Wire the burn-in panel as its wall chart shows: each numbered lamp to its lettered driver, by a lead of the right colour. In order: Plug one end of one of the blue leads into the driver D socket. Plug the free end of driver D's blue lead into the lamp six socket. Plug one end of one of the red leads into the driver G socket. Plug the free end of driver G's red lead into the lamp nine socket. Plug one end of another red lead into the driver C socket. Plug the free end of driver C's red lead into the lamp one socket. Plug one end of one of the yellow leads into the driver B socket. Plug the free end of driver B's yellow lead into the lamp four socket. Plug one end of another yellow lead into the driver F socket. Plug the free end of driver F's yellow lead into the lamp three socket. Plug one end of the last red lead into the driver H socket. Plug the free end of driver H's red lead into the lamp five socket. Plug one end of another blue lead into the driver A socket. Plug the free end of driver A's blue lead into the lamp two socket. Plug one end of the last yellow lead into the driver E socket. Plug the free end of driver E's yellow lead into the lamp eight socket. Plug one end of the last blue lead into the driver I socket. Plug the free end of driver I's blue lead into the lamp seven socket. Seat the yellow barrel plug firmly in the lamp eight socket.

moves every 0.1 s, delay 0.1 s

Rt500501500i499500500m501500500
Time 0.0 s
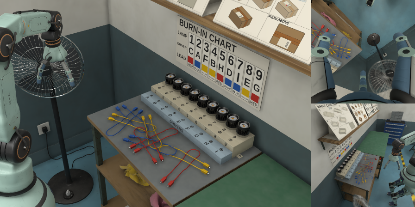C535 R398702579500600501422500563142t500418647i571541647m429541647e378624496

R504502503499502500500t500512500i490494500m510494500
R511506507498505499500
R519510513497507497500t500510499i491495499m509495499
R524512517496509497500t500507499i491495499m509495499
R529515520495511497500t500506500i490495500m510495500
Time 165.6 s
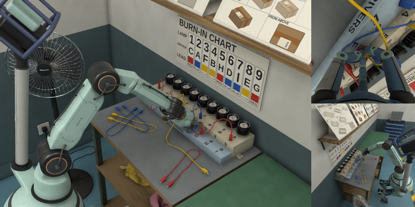C535 R542778597538575554543434562003t500498642i512505646m489505646e452681539

R503512501500485501500
R502509500500490501500
R501508501
R501504502
R501500502
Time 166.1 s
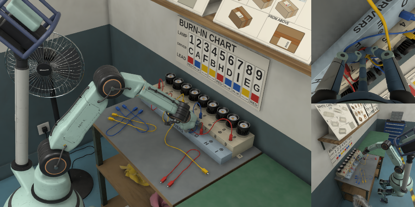C535 R543779597529575559534434567003t500498642i512506646m488505646e456684538

R501499502
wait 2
Rt500510494
Rt500504497i482492490m517492490
Rt500493502i494499497m506499497
Rt500486504i502503501m497504501
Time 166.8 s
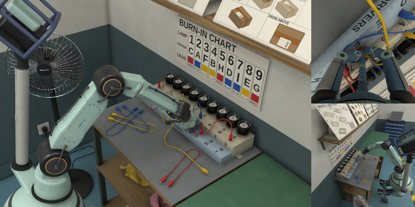C535 R543779597529576559534435568005t500496643i513505646m488504646e456684538

Rt500485504i503505501m496505501
Ri503505501m497506501
Rt500496501i502504501
Ri501501500m499501500
Rt500497501m500499500
R500497498i500499500
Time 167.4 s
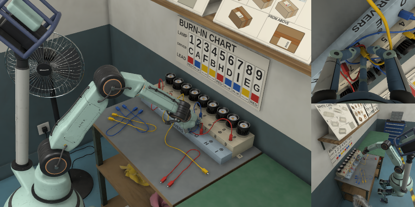C535 R543779597529576559534435568020t500483646i516510647m484509647e456684538

R499493497499499500500
R499490496496497499500t500497501
R499488495492494498500t500500501
R499487493489492498500t500501500
R499487490486490497500
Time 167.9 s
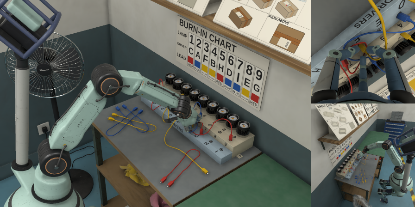C535 R542774595526581553527441577021t500481647i516509647m484509647e453682538

R500486486485489496500
R500486483485489497500
R500488480485489497500
R500490478484489497500
R500492477484489497500
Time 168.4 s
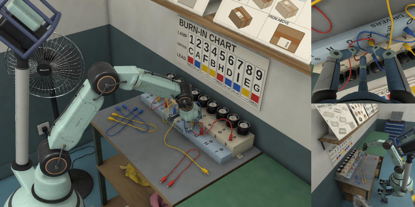C535 R542767584523592533505465594021t500482647i516509647m484509647e451679537

R501494475485489497500
R502496475485489497500
R501498474485489497500
R501501475485489497500
R501502474484489497500
